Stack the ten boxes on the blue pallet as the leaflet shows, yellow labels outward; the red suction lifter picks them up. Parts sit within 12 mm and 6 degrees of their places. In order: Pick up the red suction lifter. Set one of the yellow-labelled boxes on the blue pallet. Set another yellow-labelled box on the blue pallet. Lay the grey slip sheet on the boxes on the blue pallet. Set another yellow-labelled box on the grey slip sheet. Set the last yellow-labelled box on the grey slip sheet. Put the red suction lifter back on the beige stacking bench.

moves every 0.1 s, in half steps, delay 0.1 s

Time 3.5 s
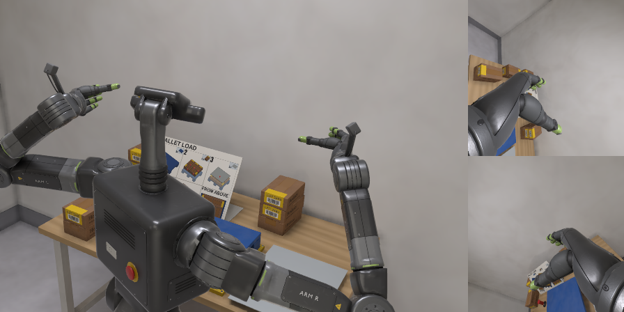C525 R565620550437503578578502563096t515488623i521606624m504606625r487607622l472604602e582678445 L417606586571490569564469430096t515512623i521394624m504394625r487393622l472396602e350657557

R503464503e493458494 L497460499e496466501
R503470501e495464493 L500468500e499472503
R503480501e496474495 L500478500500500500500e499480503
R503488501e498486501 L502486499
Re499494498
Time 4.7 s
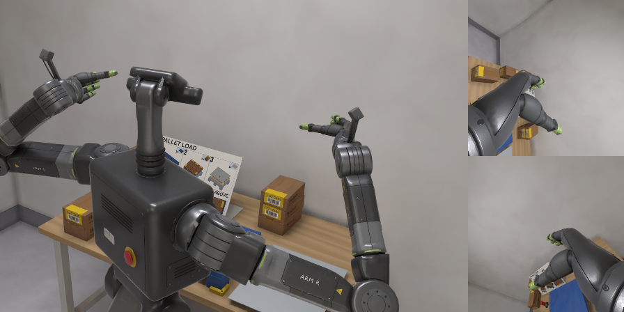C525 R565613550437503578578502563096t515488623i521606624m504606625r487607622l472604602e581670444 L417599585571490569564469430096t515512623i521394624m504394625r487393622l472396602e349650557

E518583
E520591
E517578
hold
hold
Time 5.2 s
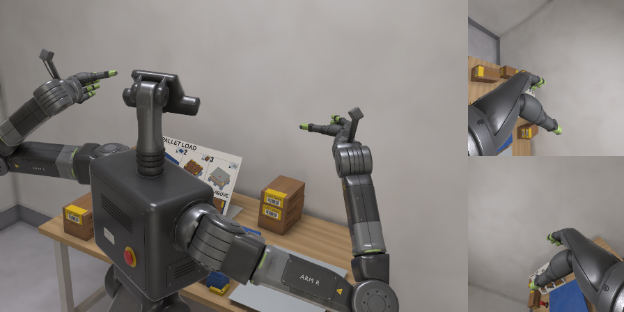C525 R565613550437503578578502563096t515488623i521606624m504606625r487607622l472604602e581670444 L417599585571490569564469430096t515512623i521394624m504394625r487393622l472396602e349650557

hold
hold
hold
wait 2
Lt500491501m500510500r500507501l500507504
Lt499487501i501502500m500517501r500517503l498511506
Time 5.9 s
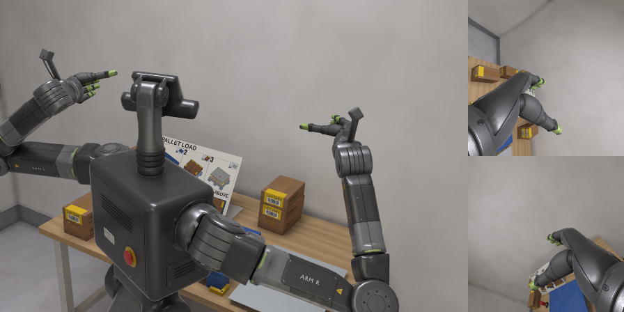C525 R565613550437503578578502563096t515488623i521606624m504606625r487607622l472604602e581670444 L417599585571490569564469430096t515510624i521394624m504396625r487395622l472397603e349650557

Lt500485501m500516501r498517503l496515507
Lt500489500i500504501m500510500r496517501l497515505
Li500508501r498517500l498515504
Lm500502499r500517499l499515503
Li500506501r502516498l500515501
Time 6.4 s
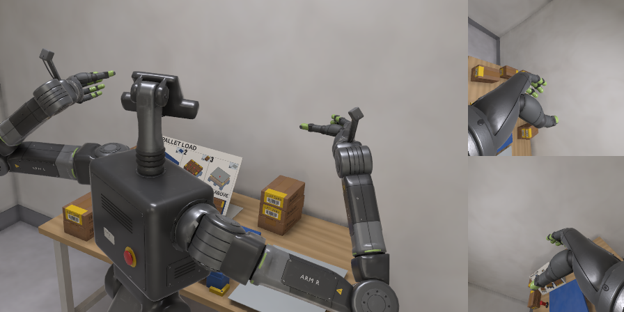C525 R565613550437503578578502563096t515488623i521606624m504606625r487607622l472604602e581670444 L417599585571490569564469430070t515493624i522404626m504413626r485423624l468421612e349650557

Li499507500r502516497l502514500
Lr502515496l504514499
Lr502515495l505513498
Li500503500r502514494l506513497
Lr502514493l506512496
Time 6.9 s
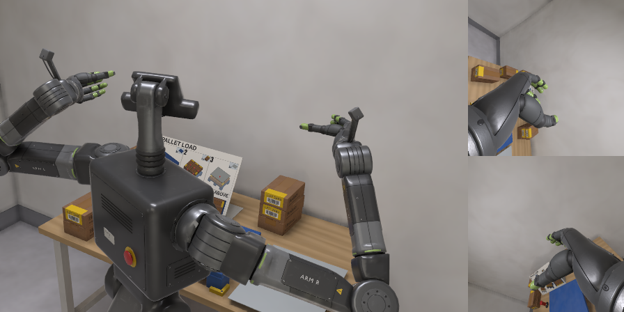C525 R565613550437503578578502563096t515488623i521606624m504606625r487607622l472604602e581670444 L417599585571490569564469430066t515493624i521411626m504413625r488447618l473443610e349650557

Li500502500r502513492l505512495
Lr501512491l505512494
Lr501512490l504510494
L503498503r500509491l503507495
Lr501505493l502505496
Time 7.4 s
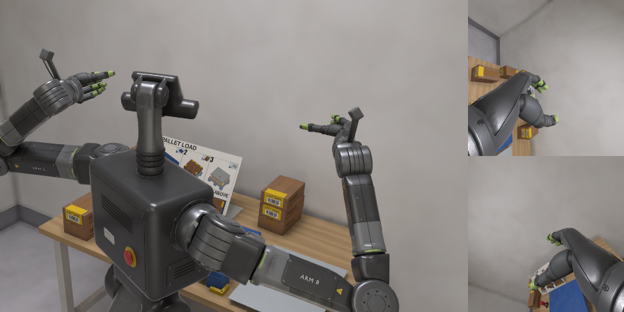C525 R565613550437503578578502563096t515488623i521606624m504606625r487607622l472604602e581670444 L417599585571490569564469430065t515493624i521413626m504413625r490467604l480461602e349650557

L505498503r501503494l502503496
Lr501501495l502502496
Lr500501495l502502496
L502498501r500501495l503502496
L511494501499504498500r500501495l503502496
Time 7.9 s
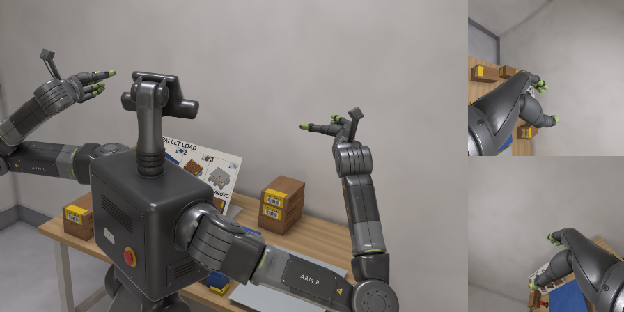C525 R565613550437503578578502563096t515488623i521606624m504606625r487607622l472604602e581670444 L417599585571490569564469430065t515493624i521413626m504413625r491470595l480466595e349650557

L523490502498512494500r500500495l503502496
L540484502495522491500r500500495l502501496
L554480502490530486500r500500495l502501496
L562478500488534485500r500500495l502501496
L563478497487536483500l502501496
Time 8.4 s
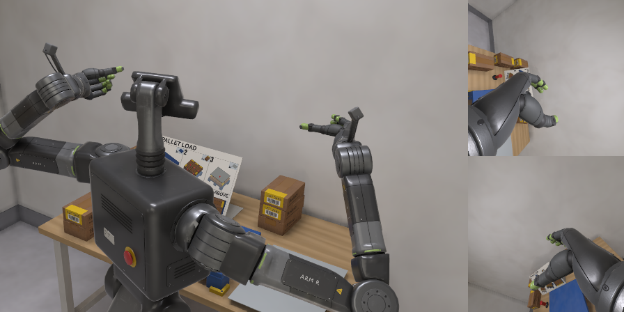C525 R565613550437503578578502563096t515488623i521606624m504606625r487607622l472604602e581670444 L427595585582486555546460421065t515493624i521413626m504413625r491470587l481468589e350645561

L561478496487534483500r500499498l502501496
L557478495485532481500l502501495
L554480492483532482500l502501495
L551480490481532482500l502500495
L549480491481530482500l502500496
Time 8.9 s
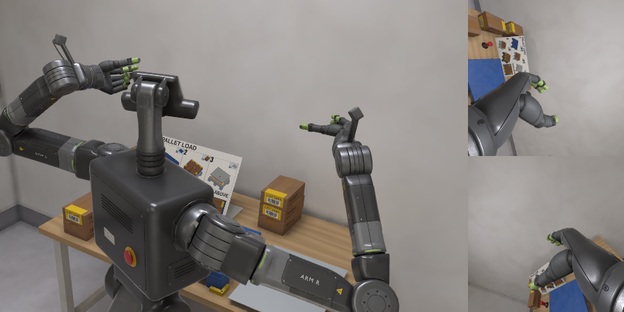C525 R565613550437503578578502563096t515488623i521606624m504606625r487607622l472604602e581670444 L441590582592478533515444419065t515493624i521413626m504413625r491469584l481469583e352639569

L547480491479530483500l502500495
L545480492476528482500l502500495
L543480492474528482500l502500495
L539478491474526482500l502499496
L537478492474526482500l501499496
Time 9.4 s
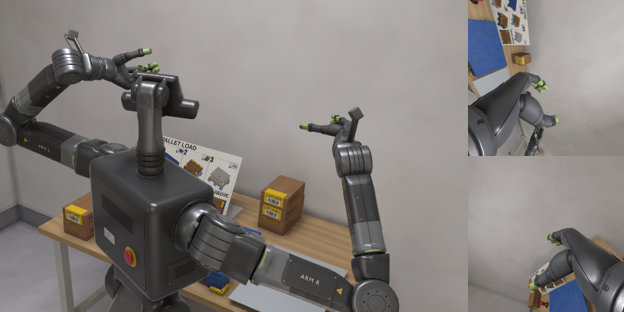C525 R565613550437503578578502563096t515488623i521606624m504606625r487607622l472604602e581670444 L452584580593467516486428432065t515493624i521413626m504413625r491469585l482469576e355635576

L535478492474526482500l501499496
L536478494473526485500l500499496
L532478495473524485500l500499496
L531478498471522483500l499499496
L529476498471522483500
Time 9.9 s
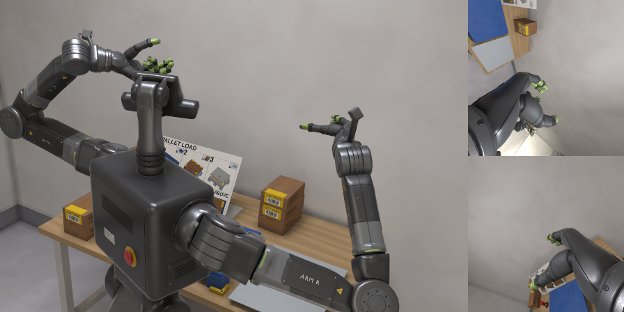C525 R565613550437503578578502563096t515488623i521606624m504606625r487607622l472604602e581670444 L460578578589455506462419456065t515493624i521413626m504413625r491469585l482468569e358633582

L527476499471522483500l500500499
L525476501469522486500
L524476504469520486500
L522476506469518486500
L521476507469518484500
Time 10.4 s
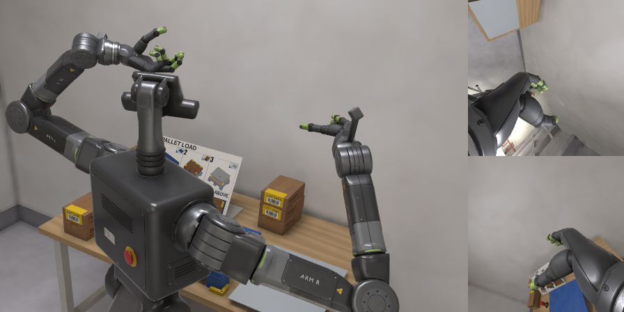C525 R565613550437503578578502563096t515488623i521606624m504606625r487607622l472604602e581670444 L466572578583444504445418486065t515493624i521413626m504413625r491469585l482468568e362632587

L519474509467518484500
L518474512467520486500
L516476514467518486500
L517476516467516486500
L515476519465516487500
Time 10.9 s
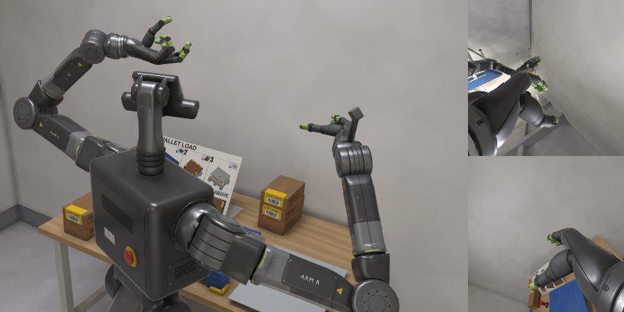C525 R565613550437503578578502563096t515488623i521606624m504606625r487607622l472604602e581670444 L469566581575435509434427518065t515493624i521413626m504413625r491469585l482468568e365632592

L514476521465516487500
L513478525465516487500
L514478527465516487500
L512478530465514487500
L512480530465514485500
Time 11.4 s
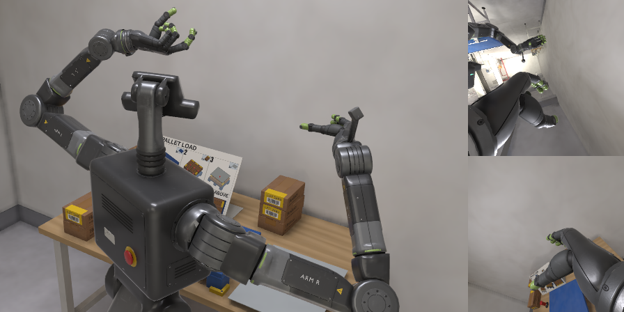C525 R565613550437503578578502563096t515488623i521606624m504606625r487607622l472604602e581670444 L472560588569430520431446547065t515493624i521413626m504413625r491469585l482468568e368632596

L511480532465514485500
L510482537465514487500
L511484539465512487500
L511486541463512487500
L510486543463512487500
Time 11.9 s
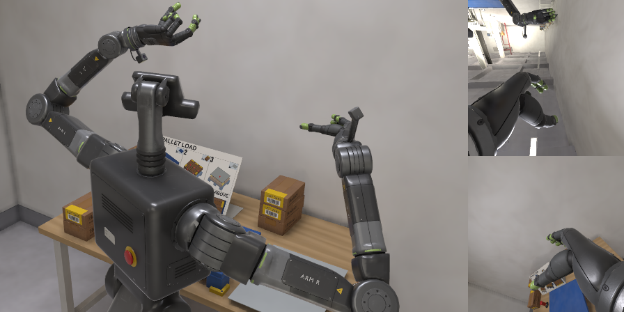C525 R565613550437503578578502563096t515488623i521606624m504606625r487607622l472604602e581670444 L473556598562430535432473568065t515493624i521413626m504413625r491469585l482468568e370634599

L508488545463512487500
L507492548463510487500
L507494550465510487500
L508494552465510485500
L509498556463510485500
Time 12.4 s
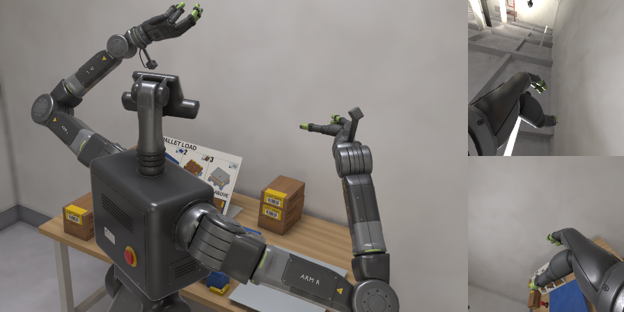C525 R565613550437503578578502563096t515488623i521606624m504606625r487607622l472604602e581670444 L474554611558435550438504578065t515493624i521413626m504413625r491469585l482468568e373636603

L507500556463510485500
L505502557463508485500
L506506559463508485500
L504508561463506487500
L505512563465506485500
